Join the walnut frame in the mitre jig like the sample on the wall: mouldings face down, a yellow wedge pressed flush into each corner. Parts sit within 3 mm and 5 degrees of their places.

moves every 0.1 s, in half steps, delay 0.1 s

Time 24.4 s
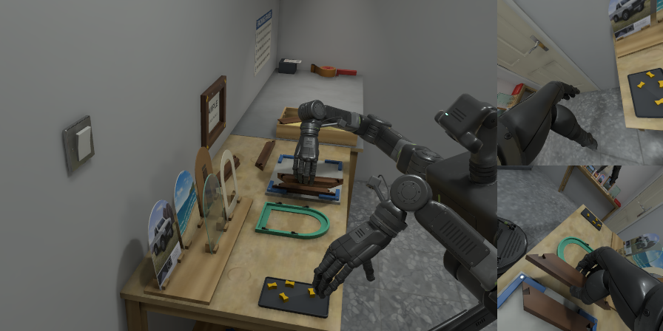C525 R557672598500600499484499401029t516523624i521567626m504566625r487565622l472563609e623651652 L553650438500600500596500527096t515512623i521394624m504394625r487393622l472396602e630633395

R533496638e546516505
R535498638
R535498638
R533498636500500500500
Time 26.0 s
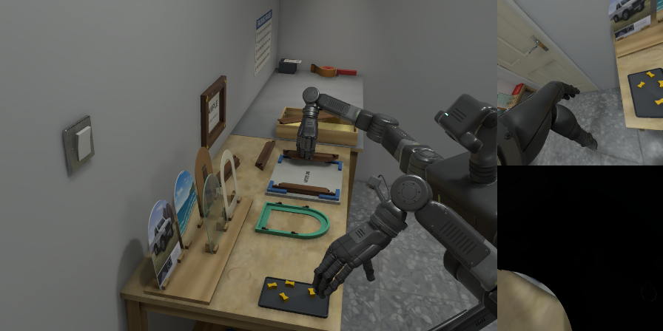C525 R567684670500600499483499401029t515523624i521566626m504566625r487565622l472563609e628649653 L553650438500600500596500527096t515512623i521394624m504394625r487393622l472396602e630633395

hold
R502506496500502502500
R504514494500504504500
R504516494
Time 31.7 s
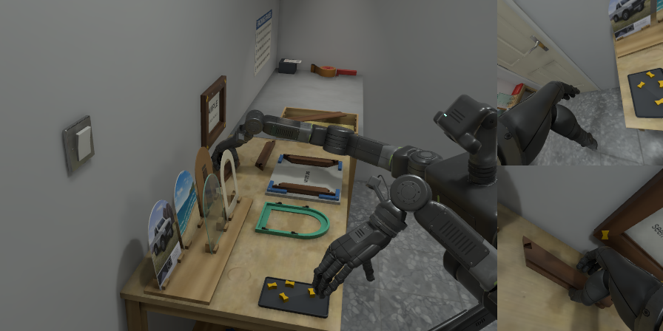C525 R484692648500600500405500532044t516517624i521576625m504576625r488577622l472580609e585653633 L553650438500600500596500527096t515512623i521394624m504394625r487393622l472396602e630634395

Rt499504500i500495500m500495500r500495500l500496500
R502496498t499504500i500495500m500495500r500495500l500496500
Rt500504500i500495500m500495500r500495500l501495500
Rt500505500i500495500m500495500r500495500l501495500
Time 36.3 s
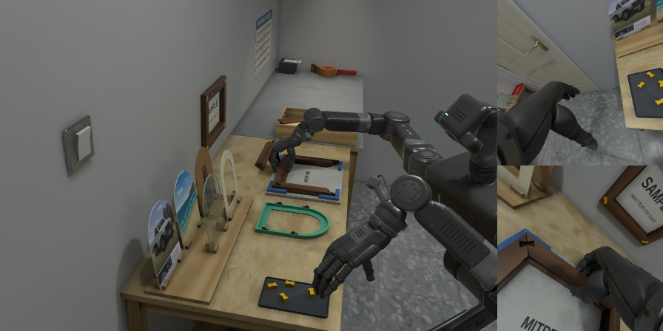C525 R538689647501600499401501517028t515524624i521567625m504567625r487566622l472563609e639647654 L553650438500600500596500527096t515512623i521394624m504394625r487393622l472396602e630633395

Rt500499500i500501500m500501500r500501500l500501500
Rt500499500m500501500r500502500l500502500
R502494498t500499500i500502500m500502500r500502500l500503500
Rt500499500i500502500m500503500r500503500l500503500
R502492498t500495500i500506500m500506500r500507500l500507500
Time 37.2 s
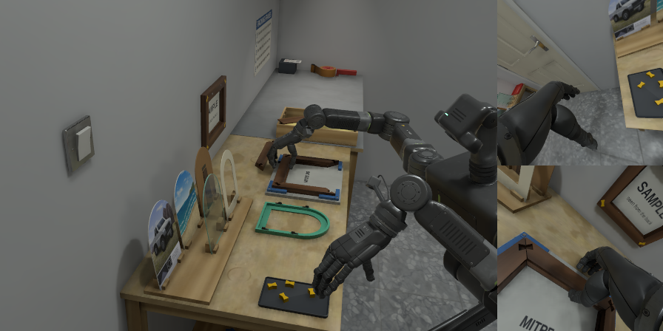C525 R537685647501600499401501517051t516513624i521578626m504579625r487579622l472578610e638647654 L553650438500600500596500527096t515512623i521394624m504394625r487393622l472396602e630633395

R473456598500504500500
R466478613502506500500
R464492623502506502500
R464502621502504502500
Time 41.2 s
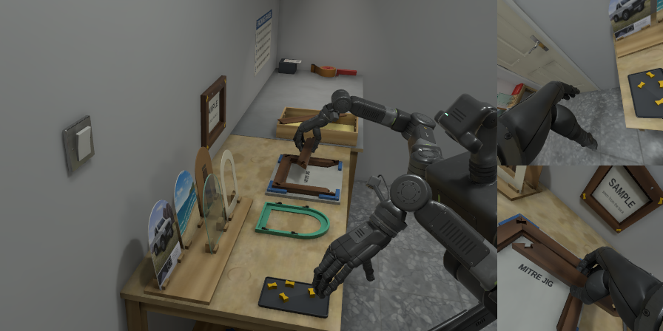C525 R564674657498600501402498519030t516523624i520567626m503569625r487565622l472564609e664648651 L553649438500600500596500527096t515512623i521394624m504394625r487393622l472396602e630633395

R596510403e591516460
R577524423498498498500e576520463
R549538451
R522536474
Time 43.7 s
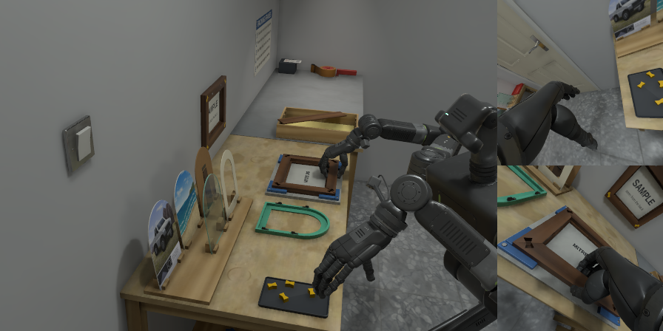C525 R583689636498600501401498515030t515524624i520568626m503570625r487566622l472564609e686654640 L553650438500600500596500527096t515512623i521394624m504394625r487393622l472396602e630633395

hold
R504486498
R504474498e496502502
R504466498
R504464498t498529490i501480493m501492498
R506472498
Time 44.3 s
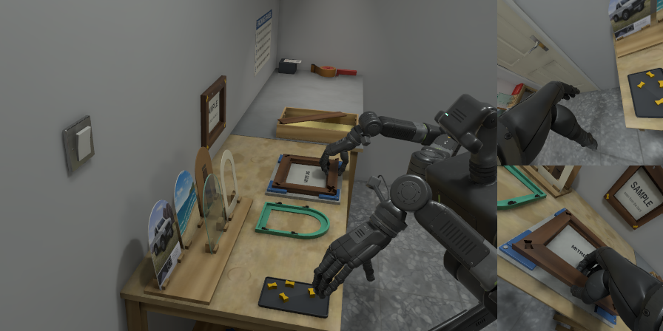C525 R584686636498600501401498515029t514524624i520568626m504567625r487566622l472564609e685654641 L553650438500600500596500527096t515512623i521394624m504394625r487393622l472396602e630634395

R508482497
hold
R504496498t503530490i499482494m500493497r501493498
hold
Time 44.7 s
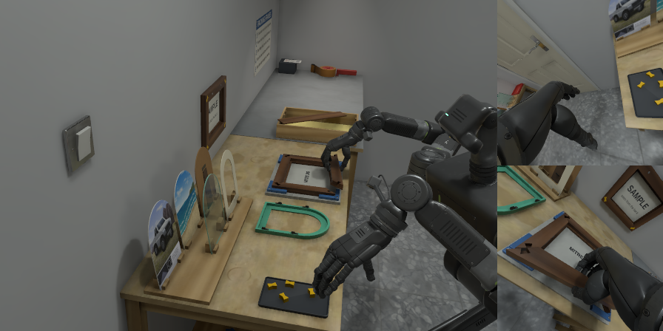C525 R585682636498600501401498515029t511524624i522567626m504568625r487568622l472564609e686653641 L553650438500600500596500527096t515512623i521394624m504394625r487393622l472396602e630634395

hold
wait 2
Rt504530490m500493498
hold
hold
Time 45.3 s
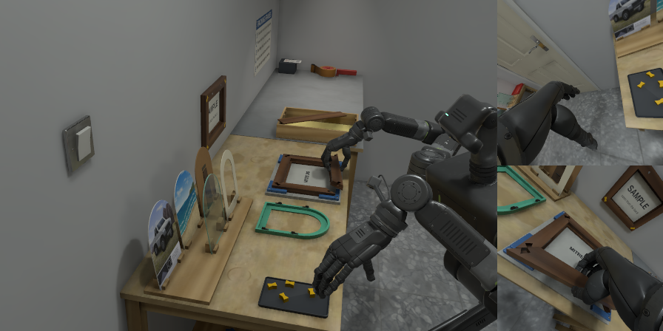C525 R585682636498600500401498515029t512524624i522567626m504568625r487568622l472564609e686653641 L553650438500600500596500527096t515512623i521394624m504394625r487393622l472396602e630634395

R500496496502512502500t505530490
R500498494504524504500
R500508496504520502500
R498516498
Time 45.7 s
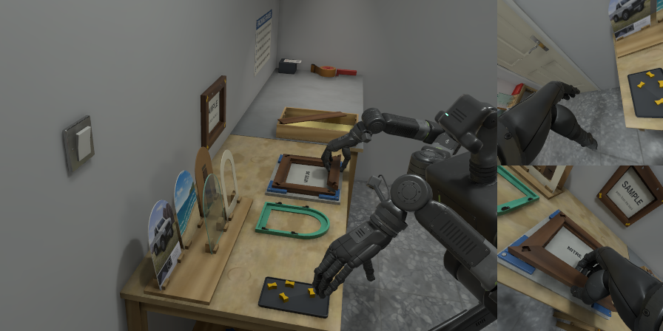C525 R585682635497600502403496525029t514523624i522567626m504567625r487567622l472564609e686652640 L553650438500600500596500527096t515512623i521394624m504394625r487393622l472396602e630634395

R494518500
R492514501
R492510501
R494508500
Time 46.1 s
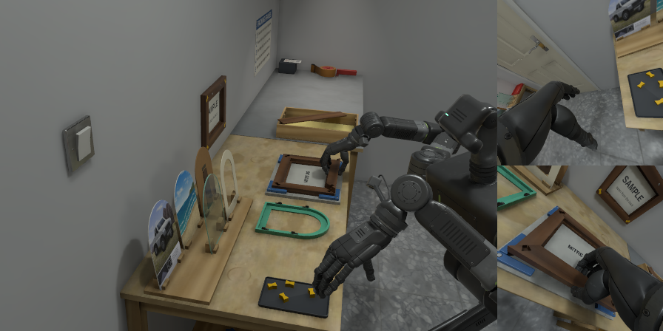C525 R584686636497600503403497526029t513523624i522567626m504567625r487567622l472564609e685651641 L553650438500600500596500527096t515512623i521394624m504394625r487393622l472396602e630634395

R496510500t505531490i498482494m500494498
R498514500e500510500
R502510498
R504508498t507531490
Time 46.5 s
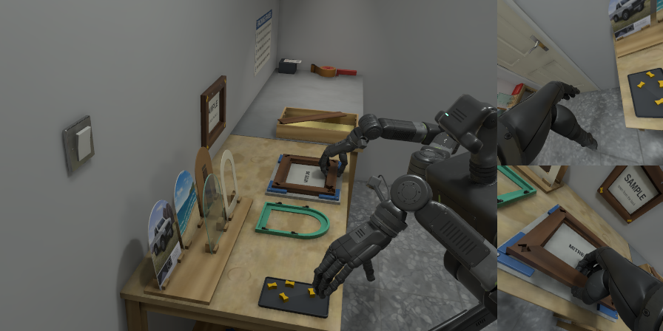C525 R583688636497600503403497525029t513523624i522567626m504568625r487567622l472564609e685652641 L553650438500600500596500527096t515512623i521394624m504394625r487393622l472396602e630634395

R506506498
hold
R504504498
R504502498500502500500
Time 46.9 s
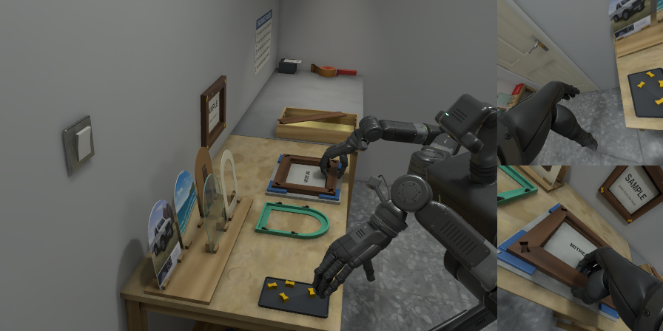C525 R583689636497600503403496525029t513524624i522566626m504568625r487568621l472564609e685653641 L553650438500600500596500527096t515512623i521394624m504394625r487393622l472396602e630633395

hold
hold
Rt506523494i499486496m500495498r500495499
R502498498t502508499i500495499m500498500r500498500
Rt500499500i500501500m500501500r500501500
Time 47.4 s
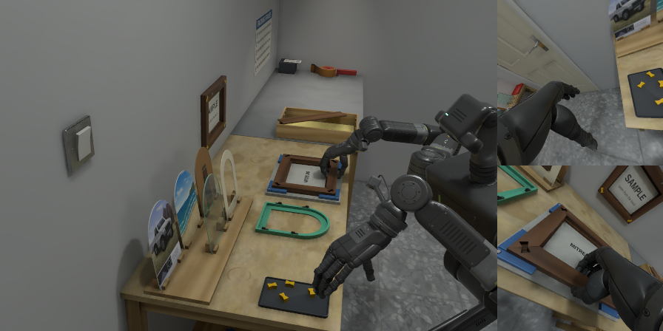C525 R583689636497600504403496525029t513523624i521566626m504568625r487568622l472564609e686653641 L553650438500600500596500527096t515512623i521394624m504394625r487393622l472396602e630633395

Rt500499500i500501500m500501500r500501500l500502500
Rt500499500i500502500m500502500r500502500l500503500
R502494498t500498500i500502500m500502500r500502500l500504500
R501482492t501495500i500506500m500506500r500505500l500507500
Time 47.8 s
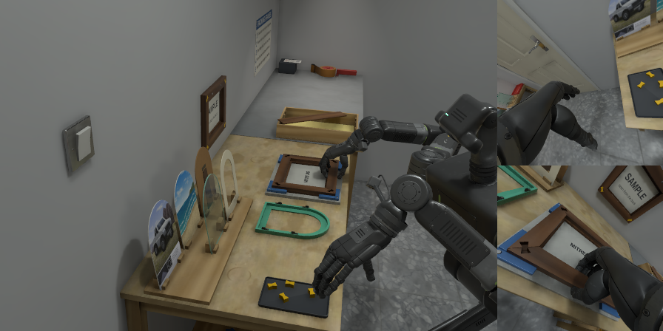C525 R583689636497600503403496526034t513521624i522569626m504570626r487571622l472566609e686653641 L553650438500600500596500527096t515512623i521394624m504394625r487393622l472396602e630633395

R499468484t501491500i500511500m500510500r501510500l500515500
R494454474t502492500i500511500m500509500r501510500l501513500
R492446470e473488516
R494448472l500504500
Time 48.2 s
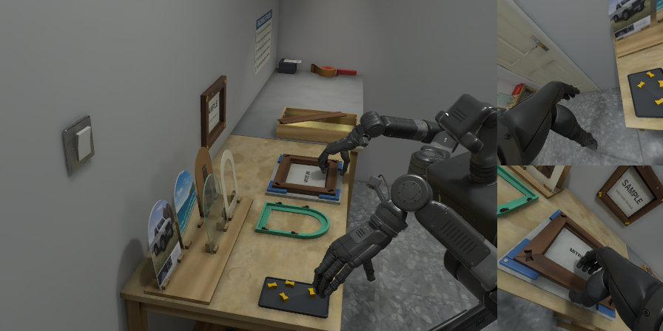C525 R583683632497600503404496526052t514513624i522580626m504580626r488581622l472581609e684651642 L553650438500600500596500527096t515512623i521394624m504394625r487393622l472396602e630633395

R494458476l500503500
R497476486l500502500
Ri499500500
R502498500
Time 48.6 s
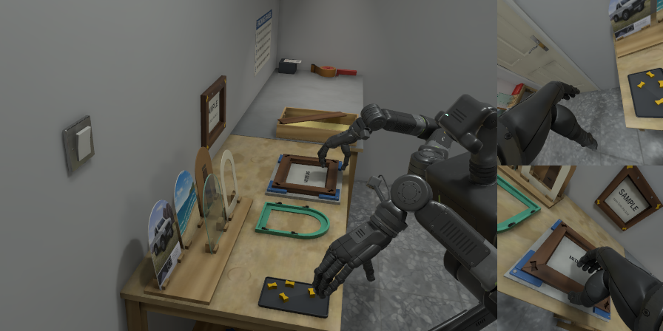C525 R582676628497600504404496526055t515512624i522582626m504581626r488582622l472584609e679649644 L553650438500600500596500527096t515512623i521394624m504394625r487393622l472396602e630634395

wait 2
Ri500501500m500500499
Rt500495501i499507501m500489495r500494498l500498500
Rt500486501i497516500m501473481r500476489l502483498
Rt500480499i495520498m502466463r502460465l506461484
Rt500482498i495516497m502475459r502466451l506458463
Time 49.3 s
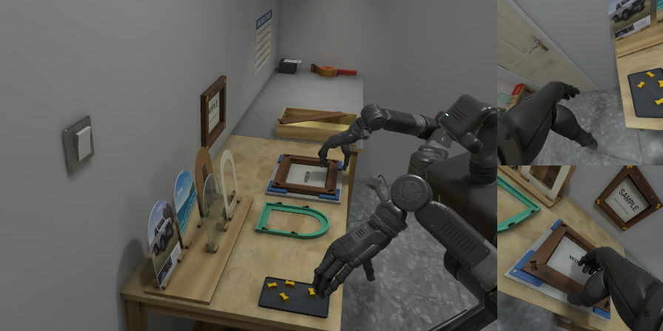C525 R582676628497600503404496526058t515506625i520590627m504568619r488573619l473579609e679649644 L553650438500600500596500527096t515512623i521394624m504394625r487393622l472396602e630634395

Ri497509498l503475457
Rt500495499r501497481l501493469
Rm500499494l500501488
Rm500500496r500501496l501500495
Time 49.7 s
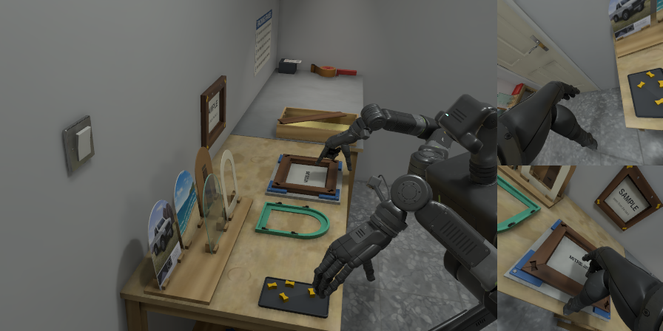C525 R582676628497600503404496526071t515488623i515605624m506543579r490539570l478538565e679649644 L553650438500600500596500527096t515512623i521394624m504394625r487393622l472396602e630634395

R502484498t500505501i500495501l501501497
R502460498t500511501i500489501
R497430492t500512501i500488501e471484514
R492402476500496500500t500511499i500492499e447474524
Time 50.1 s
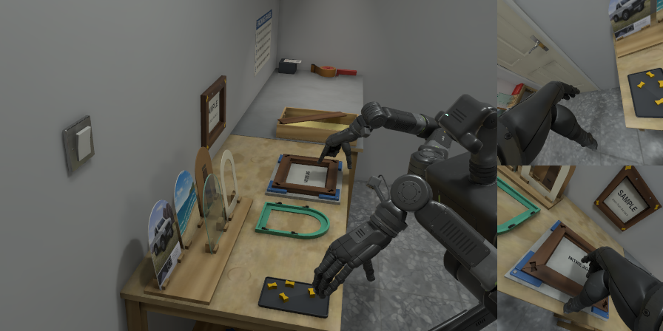C525 R582673628497600503404496526063t515493624i515598626m506543575r490540567l479539560e679648645 L553650438500600500596500527096t515512623i521394624m504394625r487393622l472396602e630634395

R482400447500492500500t500510494i500492491e418464530
R470422412500488498500t500512486i500490485
R458454385500484498500t501511484i501490483
R453480371500482498500t501509488i501491490
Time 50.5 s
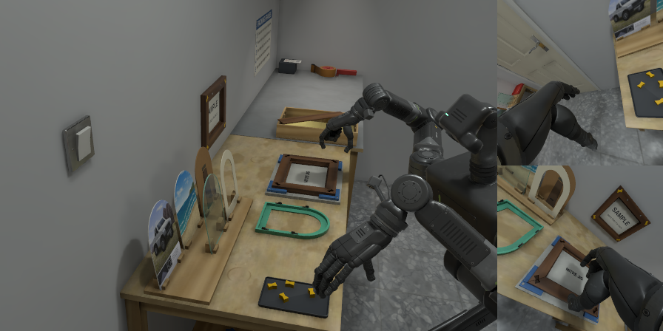C525 R578655619497600503402496522039t515509619i515583618m506543575r490540567l479539560e664641650 L553650438500600500596500527096t515512623i521394624m504394625r487393622l472396602e630634395

R462496386498486498500t501511494i501490496
R474500418498490500500t501510498i501490499e368516503
R482496445500492500500t501510499i501495499
R487496455500492500500i501495500
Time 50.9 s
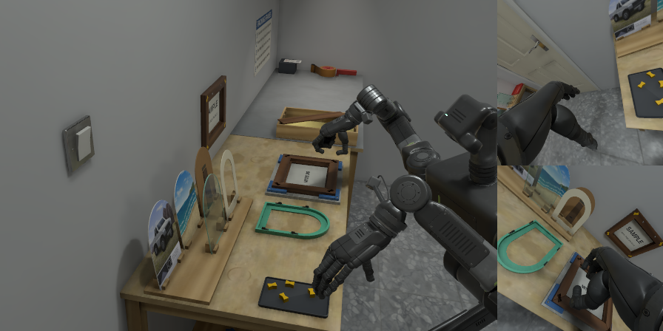C525 R570653597498600503401498512020t517522607i517571608m506543575r490540567l479539560e634639653 L553650438500600500596500527096t515512623i521394624m504394625r487393622l472396602e630634395

R487500459498494500500t500498499i501497499m500500499r500500499l500500499e366564469
R485500457498494500500t499494500i500498500e383548464
R485498451500494500500t500499500i500499500e413510466
R482494439502492500500t501503501e428484467
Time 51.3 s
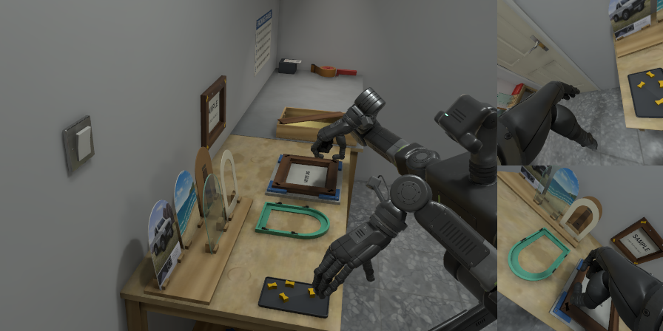C525 R567653588498600502400498507016t517524606i518566607m506543574r490540566l479539559e609650648 L553650438500600500596500527096t515512623i521394624m504394625r487393622l472396602e630634395

R481496431500492500500t501504500m500500501e431478463
R477496427500490500500t500502499i500497499m500501500e429480455
R476498409500488500500t500500499i499500500m500500501e420476443
R472498384498486500500t500501500i500498500e413460424
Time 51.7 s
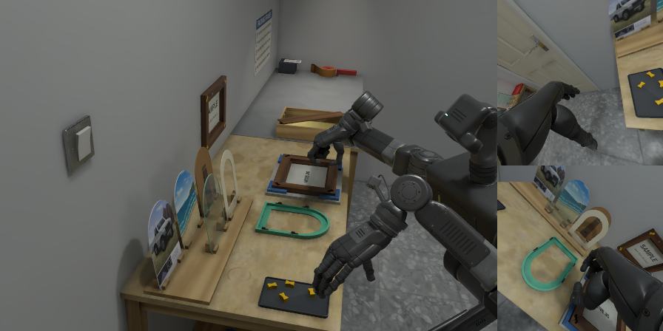C525 R563652575498600502400498501013t517527606i518565607m506543574r490540566l479539559e594646640 L553650438500600500596500527096t515512623i521394624m504394625r487393622l472396602e630633395

R479498363498488500500t501505499i501495499m500500498r500501498l500500498e416438412
R486498361498490500500t500501500i500501500m500500499r500500499l500499500e434422410
R500498360498492500500m500501500r500500501e449408403 Le500500500
R511498361498494500500i499503501l500500501e465400400
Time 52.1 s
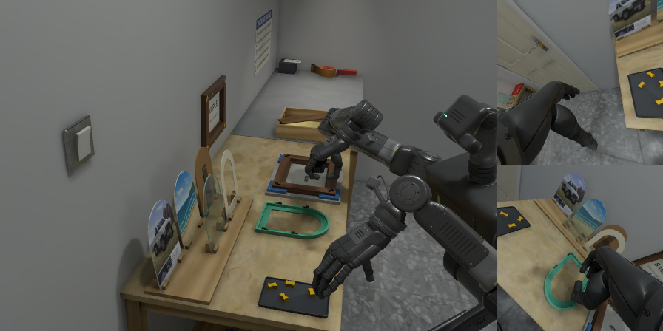C525 R558653549499600502400499493008t518530606i518562607m506543573r490540564l479539558e578634623 L553650438500600500596500527096t515512623i521394624m504394625r487393622l472396602e630634395

R517498361498496498500m500500501e476398387
R515498361e480416377
R517496361498498500500e477444367
R517498361496496500500e479468363
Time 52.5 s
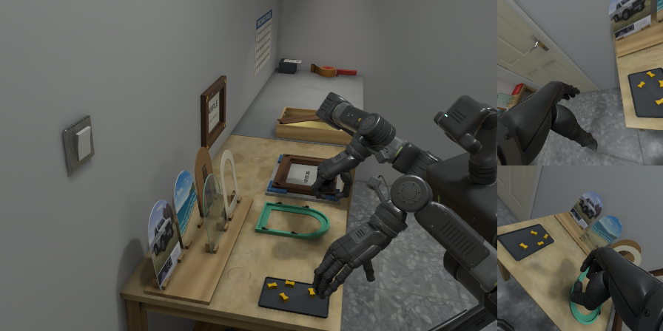C525 R560652521500600502400500490012t517528606i517566608m506544574r490540566l478539559e572615600 L553650438500600500596500527096t515512623i521394624m504394625r487393622l472396602e630634395

R515504361e485482365
R513510363498496498500
R500538380
R479570403498496500500
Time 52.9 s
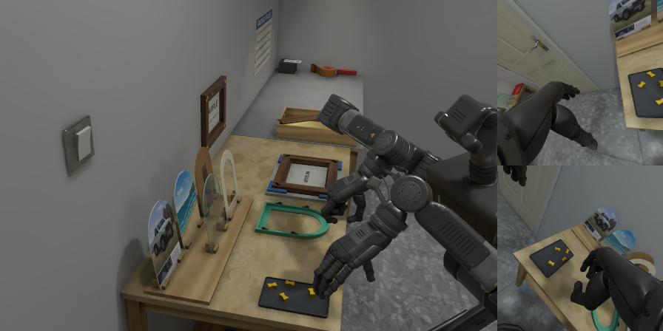C525 R563654493500600501401500488012t517528606i517566608m506543574r490540566l478539559e569610572 L553650437500600500596500527096t515512623i521394624m504394625r487393622l472396602e630634395

R460602445496498500500
R449618483
R444622508
R445618516
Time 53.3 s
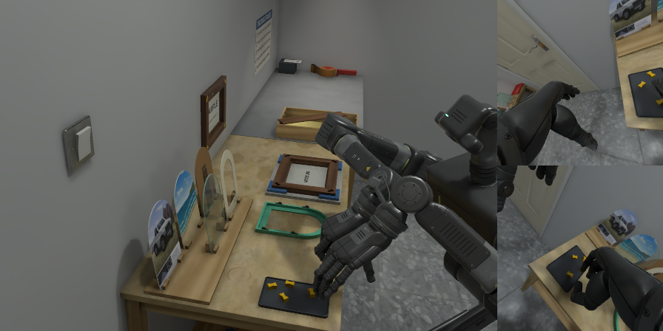C525 R556672478500600501401500487012t517528606i517566608m506543574r490540566l478539559e565620560 L553650437500600500596500527096t515512623i521394624m504394625r487393622l472396602e630634395

R455598515
R467574512
R480542507
hold
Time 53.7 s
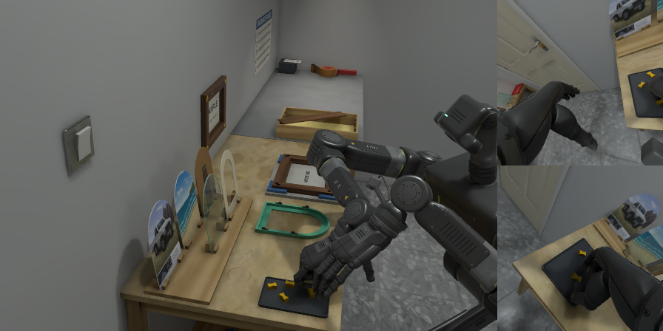C525 R546693481500600500401500487012t517528606i517566608m506543574r490540566l478539559e561633562 L553650437500600500596500527096t515512623i521394624m504394625r487393622l472396602e630634395

hold
hold
R502498502
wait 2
R502498504
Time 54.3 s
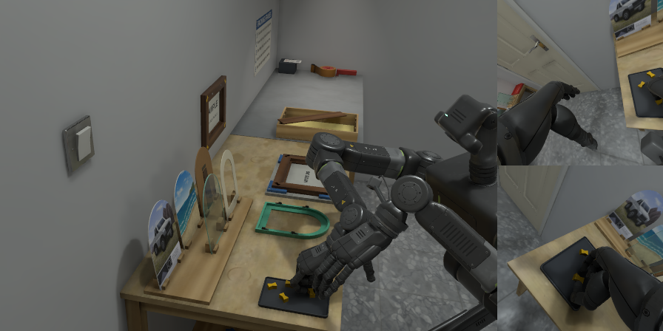C525 R545695481500600500401500487012t517528606i517566608m506543574r490540566l478539559e561634563 L553650437500600500596500527096t515512623i521394624m504394625r487393622l472396602e630634395

hold
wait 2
R502504504t500503501i500496500
R502508506t500504501i501495500
Rt500504500i501495500
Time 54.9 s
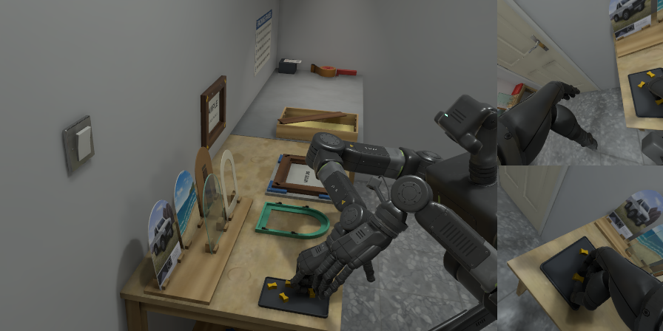C525 R546695481500600500401500487011t517528606i517565608m506543574r490540566l478539559e560635563 L553650437500600500596500527096t515512623i521394624m504394625r487393622l472396602e630634395

R500500502t500503500i501495500
Rt500502500i500495500
Rt500502500i500495500
Rt500503500i500495500
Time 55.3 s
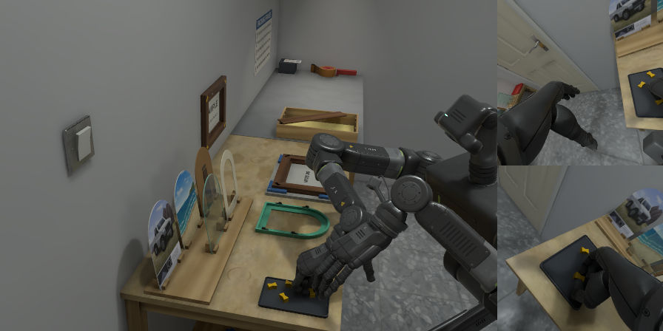C525 R545696482500600500401500487003t517533607i518558608m506543574r490540566l478539559e560635563 L553650437500600500596500527096t515512623i521394624m504394625r487393622l472396602e630634395

Rt500503500i501495500
Rt500503500i500497500
R502494504t500500499i500498498
R502474504t501503497i501495496m500500498r500500498l501500498
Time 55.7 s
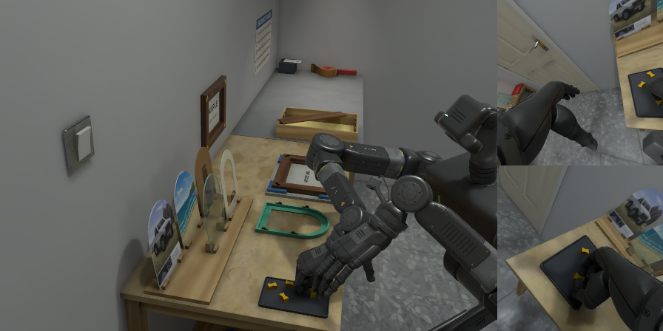C525 R545696482500600500401500487000t517535607i519555609m506543574r490540566l478539559e560635563 L553650437500600500596500527096t515512623i521394624m504394625r487393622l472396602e630633395

R502446504500498500500t501505496i502494495m500500497r500500497e506468506
R505412516500494500500t501505497i501495497m500500497l501501497e510452523
R509396538500484500500t500504498i500497498m500500497r500500497e512448551
R519406575500468498500t500503498m500500497r500500497l500500498
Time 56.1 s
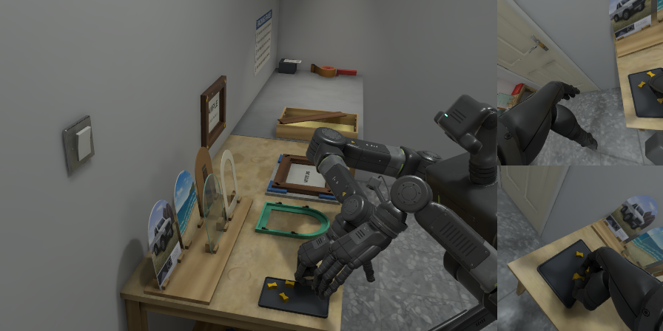C525 R546687482500600500401500485000t518534606i519555608m506543571r490540564l479539557e561630565 L553650437500600500596500527096t515512623i521394624m504394625r487393622l472396602e630633395

R527434608500452498500m500500497r500500497l500500498
R533466632500440498500i500498499m500500497r500500497l500500498
R535486638502436498500i500497498m500500497r500501498l500501498e542532680
R537498638502436498500i501496498r500501498l500501498e562544674
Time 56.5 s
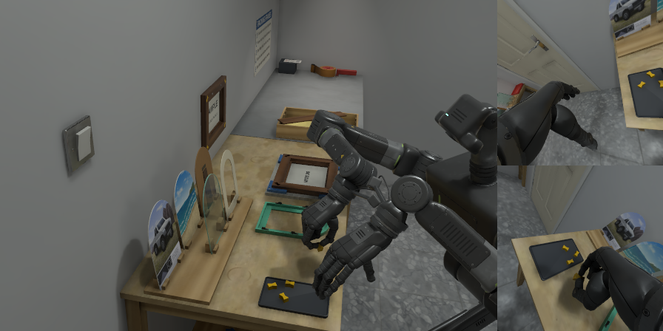C525 R550673502500600500410500456000t518534606i519555608m506543568r490540560l479540554e565626592 L553650438500600500596500527096t515512623i521394624m504394625r487393622l472396602e630633395

R537500638502436496500t500504498m500501498r500501498l500501498e582550667
R537498638500436496500t500505497i501495497m500501498
R538500640500434496500i501494497m500501498r500501498l500501498
R535500638500434496500m500501498
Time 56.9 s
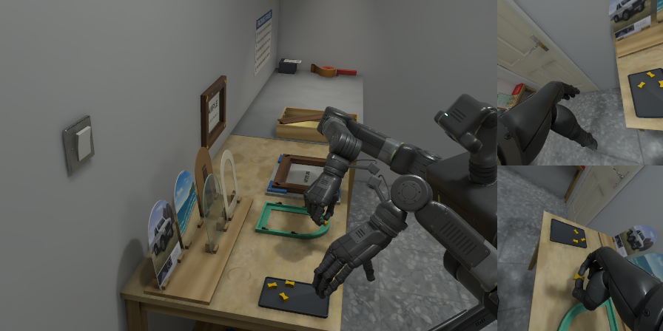C525 R558672529501600501438502422000t518535606i519555608m506544565r490541558l478541552e580635626 L553650438500600500596500527096t515512623i521394624m504394625r487393622l472396602e630633395

R535500638500434496500t500506497i501493497
R535500638500436496500r499501499
R538500640500434496500
R537500638500434496500
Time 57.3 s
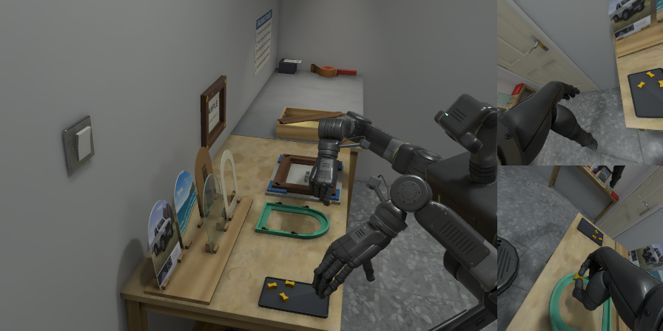C525 R565672557502600502478502402000t518535606i519555609m506545563r490542556l478542551e603646645 L553650438500600500596500527096t515512623i521394624m504394625r487393622l472396602e630633395

R537500638500434496500
R535502636500436496500
R535510634502436494500
R532532622502442494500e535514510
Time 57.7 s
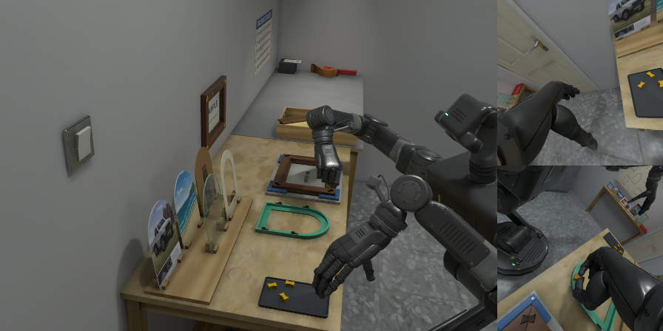C525 R572673585502600501523501403000t517535606i519555609m506545563r490542556l478542551e619649651 L553650438500600500596500527096t515512623i521394624m504394625r487393622l472396602e630633395

R527556600502452496500e533514508
R516566561502472496500e524510506
R508560526502488498500e514504503
R504538504
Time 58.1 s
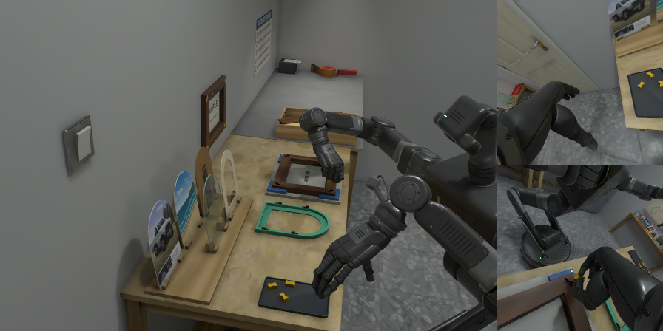C525 R577682605504600502553500415000t517535606i519555609m506545563r490542556l478542551e626652653 L553650438500600500596500527096t515512623i521394624m504394625r487393622l472396602e630634395

R504516500
Rt501504498i501495497r500501500
Rt501503499i501496498m500499501r500500501l501499501
Rm500499502r500500502l501499502
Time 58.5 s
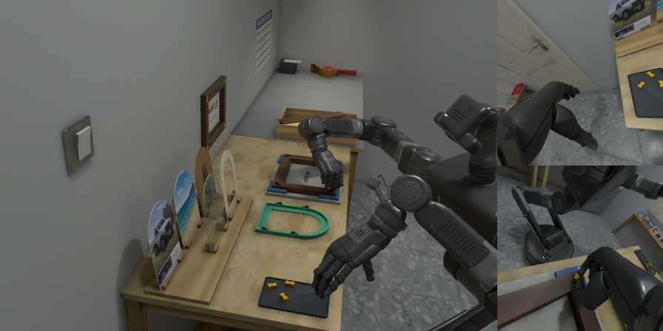C525 R577687606504600503554500416000t518534606i519555609m506545563r490543556l478542551e627652653 L553650438500600500596500527096t515512623i521394624m504394625r487393622l472396602e630634395

Rt500503499m500499503r500499502
R502498498r500499502l500499502
R502496496
hold
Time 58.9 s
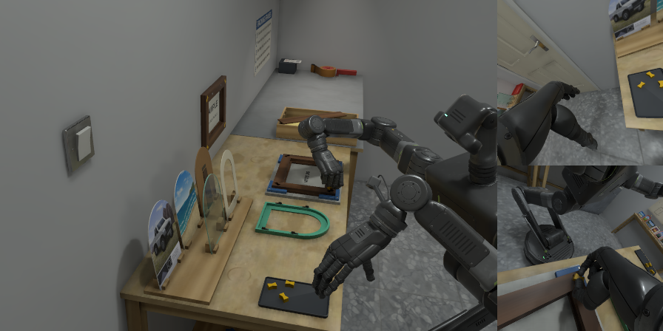C525 R577687606504600503554500416000t518534607i519554609m506544566r490542558l478541553e627652653 L553650438500600500596500527096t515512623i521394624m504394625r487393622l472396602e630634395

R502496496t500504498
hold
hold
Rr500501499
